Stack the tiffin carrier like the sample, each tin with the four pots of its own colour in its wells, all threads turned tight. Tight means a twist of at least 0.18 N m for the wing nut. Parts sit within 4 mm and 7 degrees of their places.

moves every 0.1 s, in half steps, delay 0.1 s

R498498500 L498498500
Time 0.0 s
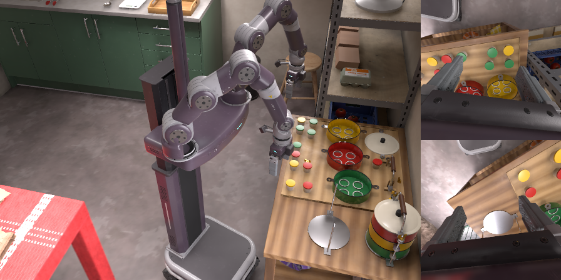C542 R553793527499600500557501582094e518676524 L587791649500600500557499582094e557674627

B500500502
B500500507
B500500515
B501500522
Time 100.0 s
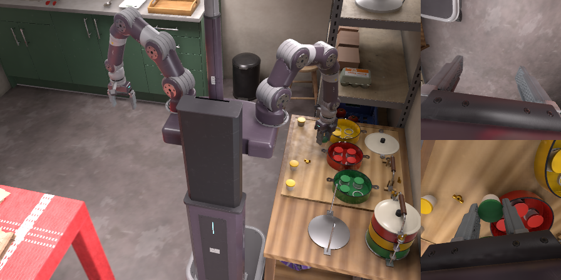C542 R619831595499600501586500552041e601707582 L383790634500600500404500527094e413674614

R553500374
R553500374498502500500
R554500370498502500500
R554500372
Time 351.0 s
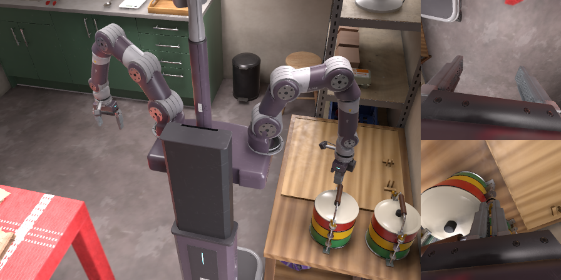C542 R610806517500600500538500592010e591682518 L374790598500600500404500527094e403674578

R500500500500388500500
R500506498500390500500
R500512498498396500500
R500508500500434500500
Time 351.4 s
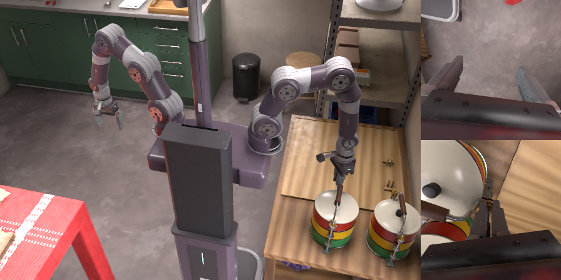C542 R610808516500600500459500591010e593683518 L374790598500600500404500527094e403674578

R500502500500476500500
hold
hold
R500506500500524500500
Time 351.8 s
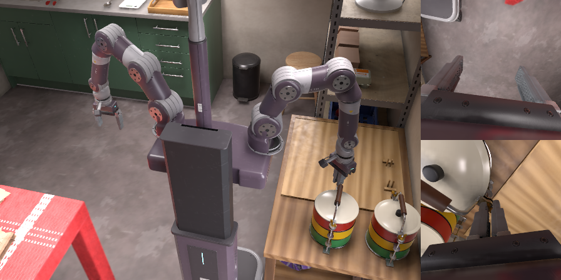C542 R610808516500600500449500586010e593683518 L374790598500600500404500527094e403674578

R500510500500546500503
R500510500500554502503
R500510500502554502497
R500510500502554502500
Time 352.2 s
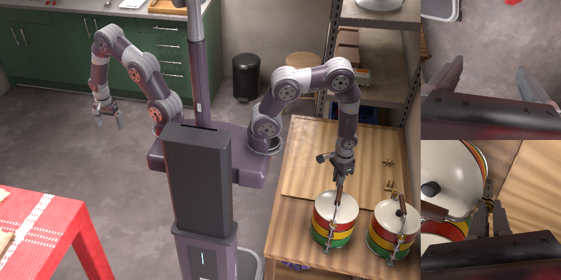C542 R610808517501600500477500597013e593683518 L373791598500600500404500527094e403674578

R502510498500556502500
R502510496500556502500
R502510496500552500500
R502510496500532500500
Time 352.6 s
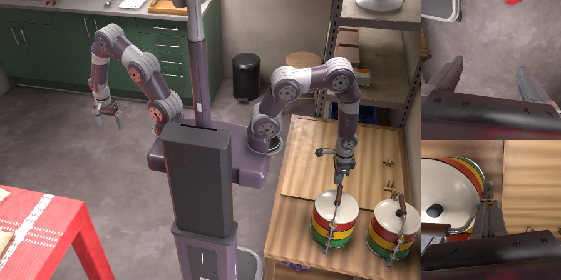C542 R610808517501600500521500598005e593683518 L373791598500600500404500527094e403674578

R502510498500512502500
hold
hold
R502510498500522500500
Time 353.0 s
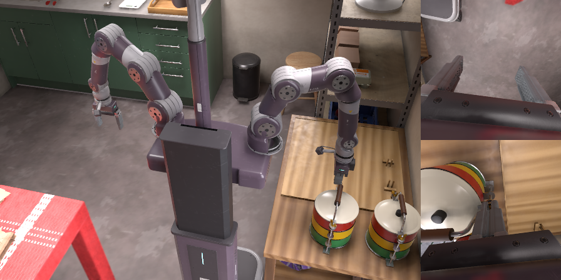C542 R610808517500600500526500597004e593683518 L373791598500600500404500527094e403674578

R502510498500544500500
R502510498500552502500
R502510496500554502500
R504510496500556500500
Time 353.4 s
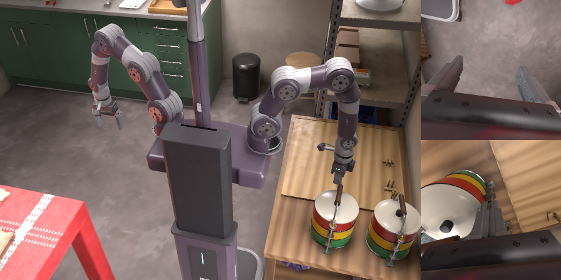C542 R610808517500600500553500585005e593683518 L373791598500600500404500527094e403674578

R504510496500556500500
R504510494500556500500
R504510494500552502500
R502510496500532502500
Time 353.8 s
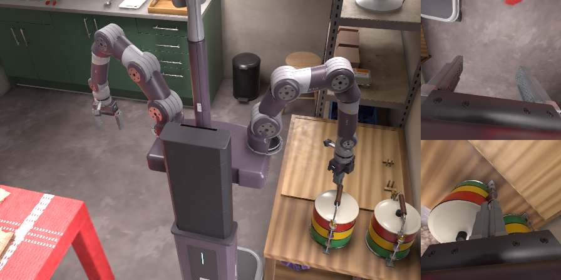C542 R610808517501600500582499558005e593683518 L373791598500600500404500527094e403674578

hold
hold
hold
R500510498500524502500
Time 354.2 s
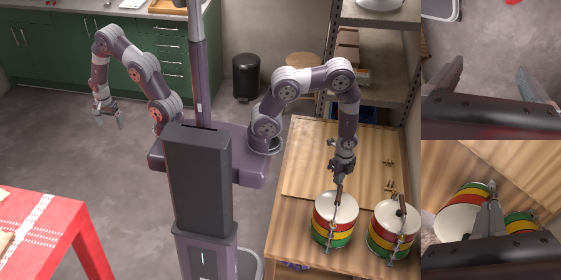C542 R610808517501600500587499550005e593683518 L373791598500600500404500527094e403674578

R500510498500544502500
R500510496500552502500
R500510496500554500500e498510500 Le498500500
R502510496500556500500e498510500
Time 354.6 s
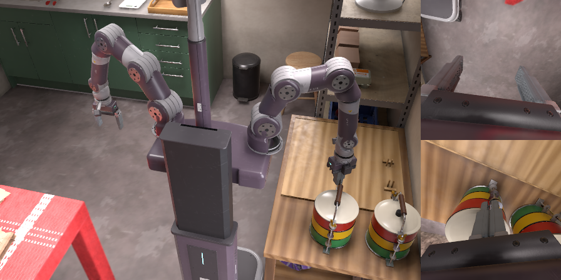C542 R610808517500600500597500522005e593683518 L373791598500600500404500527094e403674578

R500510494500556502500e504510500
R502510494500556502500e506508500
R502510494500552502500e506508498
R502510494500534502500e506508498
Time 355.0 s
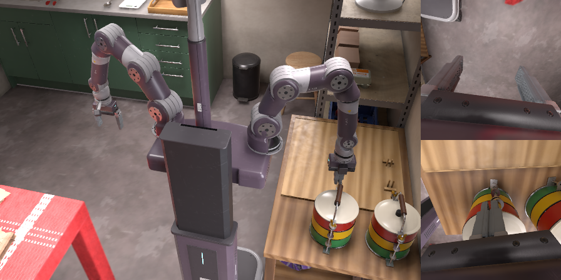C542 R610808517500600500599500483004e592683518 L373791598500600500404500527094e403674578

Re506510498
hold
hold
R498510494500522500500
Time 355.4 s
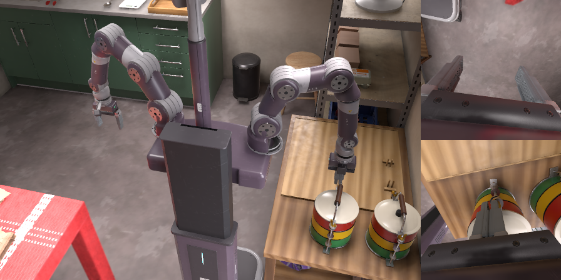C542 R610808517500600500596500473004e592683518 L373791598500600500404500527094e403674578

R498510496500544500500
R498510496500554502500
R498510494500552502500
R500510494500540502500
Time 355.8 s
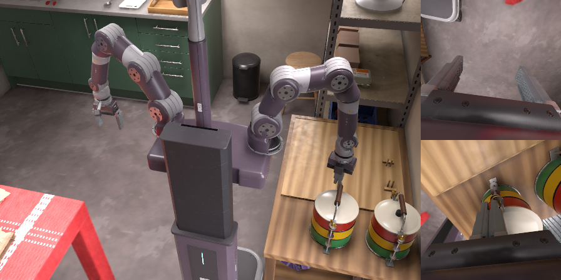C542 R610808517501600500582499442004e592683518 L373791598500600500404500527094e403674578

R500510496500526502500
R500510496500520502500
R500510496500520502500
R500510496500520502500
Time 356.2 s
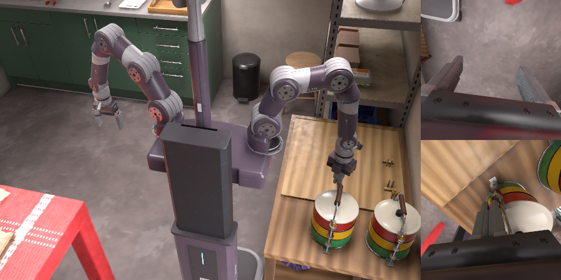C542 R610808517501600500572500431004e592683518 L373791598500600500404500527094e403674578

R500510496500522502500
R500510496500534502500
R500510496500544502500
R500510496500532502500
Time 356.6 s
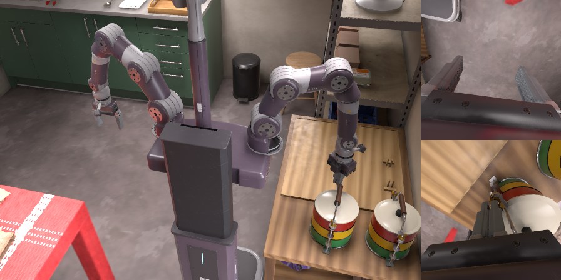C542 R610808517501600500553500415004e592683518 L373791598500600500404500527094e403674578

hold
hold
hold
R502510496498514502500
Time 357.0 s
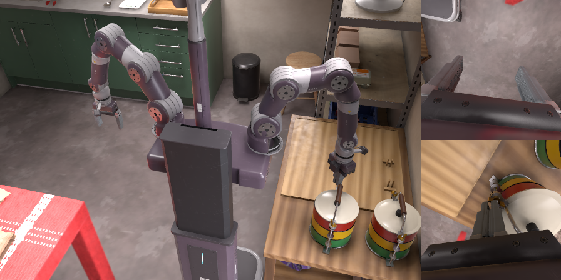C542 R610808517501600501549500413004e592683518 L373791598500600500404500527094e403674578

R502510496498526502500
R502510496500532500500
R502510496500532500500
R502510496500520502500
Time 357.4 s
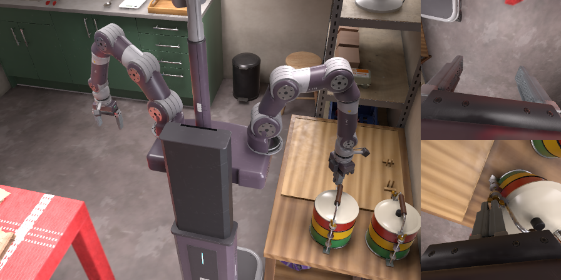C542 R610808517501600500530500405005e592683518 L373791598500600500404500527094e403674578

hold
hold
R504500498500500500500
hold
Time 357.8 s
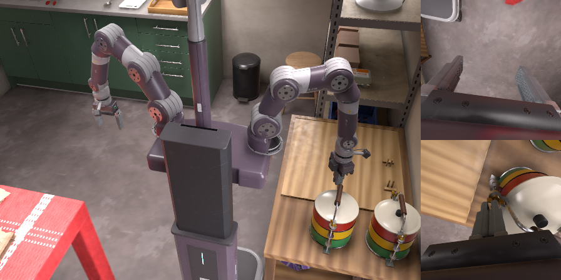C542 R610808517500600500528500404005e592683518 L373791598500600500404500527094e403674578

R502502498
hold
hold
R500500500
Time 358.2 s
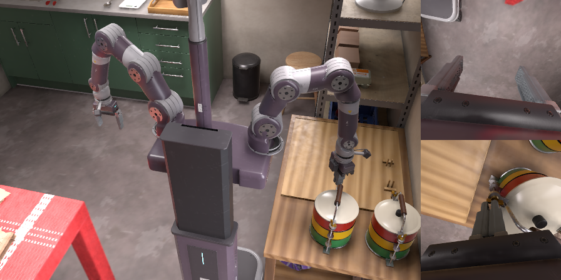C542 R610808517501600500528500404004e592683518 L374790598500600500404500527094e403674578

hold
hold
hold
R500504498500496500510
